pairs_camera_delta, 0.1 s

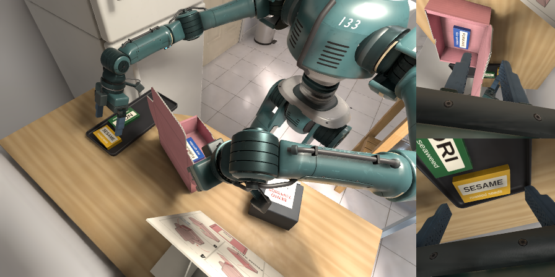R -327 -52 762, -32 79 52, 73 55 -41, 104. L -6 68 501, -32 21 92, -84 38 -38, 40. Base. Camera 647, 6 -63 -78

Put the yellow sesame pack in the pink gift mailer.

R: position x=-6 y=+15 z=+10 rotation rx=+0.0 ry=+0.1 rz=+0.2 | L: position x=+0 y=+0 z=+0 | base forward=+0 left=+0 turn_left=+0.0
